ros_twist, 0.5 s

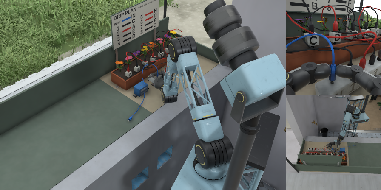R 634 -613 986, 65 -75 -9, -75 -66 0, 7, tips 0 -16 157, 30 95 176, 0 13 159, -30 95 177. Camera -88 957 2276, 36 -67 -65, -88 -47 0

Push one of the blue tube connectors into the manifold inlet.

twist: {linear: {x: -0.001, y: 0.001, z: -0.012}, angular: {x: 0.00, y: 0.00, z: 0.00}}
gripper: {position: 0.000}
thumb: {thumb_x: 0.000, thumb_y: 0.000, thumb_z: 0.000}
index: {index_x: 0.000, index_y: 0.000, index_z: 0.000}
middle: {middle_x: 0.000, middle_y: 0.000, middle_z: 0.000}
ring: {ring_x: 0.000, ring_y: 0.000, ring_z: 0.000}
